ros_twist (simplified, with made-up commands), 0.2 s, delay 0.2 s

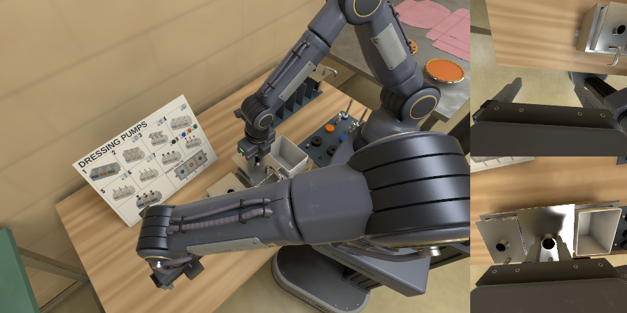R 390 75 192, 0 1 -100, -36 -93 -1, 30. L 359 447 303, 0 0 -100, -35 -94 0, 110. Base. Camera 194 491 906, 31 -46 -83, -87 -49 -5

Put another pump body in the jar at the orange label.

right_twist: {linear: {x: -0.023, y: 0.007, z: -0.053}, angular: {x: 0.00, y: 0.00, z: 0.00}}
right_gripper: {position: 0.016}
left_twist: {linear: {x: 0.000, y: 0.000, z: 0.000}, angular: {x: 0.00, y: 0.00, z: 0.00}}
left_gripper: {position: 0.110}
cmd_vel: {linear: {x: 0.000, y: 0.000}, angular: {z: 0.00}}
